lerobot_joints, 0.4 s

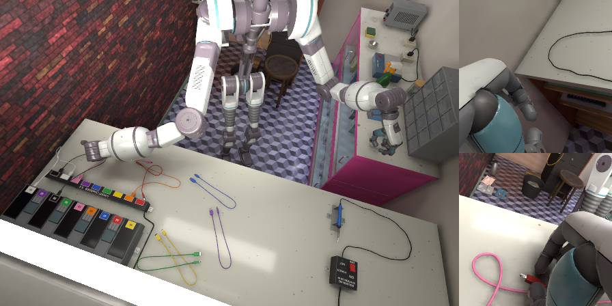R joints 71 16 104 75 -98 -99 135, 288 -750 -1, -7 -8 -99, -67 74 -1, 6, tips 24 39 133, 27 76 135, 9 54 93. L joints 24 31 10 113 20 -97 18, 621 482 201, 0 1 -100, -94 -34 0, 2, tips 24 -42 133, 27 -75 135, 9 -54 93. Torso joints 568. Base. Camera 1010 -382 1102, -48 15 -86, 22 97 5
{"right_j1.pos": 71.2, "right_j2.pos": 15.6, "right_j3.pos": 104.0, "right_j4.pos": 74.5, "right_j5.pos": -97.7, "right_j6.pos": -98.7, "right_j7.pos": 135.2, "right_grip.pos": 5, "right_thumb_x.pos": 24.3, "right_thumb_y.pos": 39.0, "right_thumb_z.pos": 132.5, "right_index_x.pos": 26.7, "right_index_y.pos": 75.8, "right_index_z.pos": 135.1, "right_middle_x.pos": 8.5, "right_middle_y.pos": 54.3, "right_middle_z.pos": 92.9, "left_j1.pos": 23.8, "left_j2.pos": 31.4, "left_j3.pos": 10.4, "left_j4.pos": 113.0, "left_j5.pos": 20.5, "left_j6.pos": -96.9, "left_j7.pos": 18.0, "left_grip.pos": 2, "left_thumb_x.pos": 23.9, "left_thumb_y.pos": -41.7, "left_thumb_z.pos": 132.9, "left_index_x.pos": 26.9, "left_index_y.pos": -74.9, "left_index_z.pos": 135.5, "left_middle_x.pos": 9.0, "left_middle_y.pos": -54.0, "left_middle_z.pos": 92.8, "t1.pos": 567.7, "forward.pos": 0.0, "left.pos": 0.0, "turn_left.pos": 0.0}

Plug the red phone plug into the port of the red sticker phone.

{"right_j1.pos": 70.9, "right_j2.pos": 15.8, "right_j3.pos": 104.2, "right_j4.pos": 73.7, "right_j5.pos": -97.8, "right_j6.pos": -98.9, "right_j7.pos": 135.7, "right_grip.pos": 1, "right_thumb_x.pos": 24.4, "right_thumb_y.pos": 39.6, "right_thumb_z.pos": 133.5, "right_index_x.pos": 27.8, "right_index_y.pos": 67.6, "right_index_z.pos": 135.7, "right_middle_x.pos": 8.5, "right_middle_y.pos": 54.3, "right_middle_z.pos": 92.3, "left_j1.pos": 24.0, "left_j2.pos": 31.4, "left_j3.pos": 10.4, "left_j4.pos": 113.1, "left_j5.pos": 20.4, "left_j6.pos": -97.1, "left_j7.pos": 18.0, "left_grip.pos": 2, "left_thumb_x.pos": 23.8, "left_thumb_y.pos": -41.5, "left_thumb_z.pos": 132.9, "left_index_x.pos": 26.1, "left_index_y.pos": -74.9, "left_index_z.pos": 134.8, "left_middle_x.pos": 9.0, "left_middle_y.pos": -54.0, "left_middle_z.pos": 93.4, "t1.pos": 567.3, "forward.pos": 0.0, "left.pos": -0.1, "turn_left.pos": 0.0}
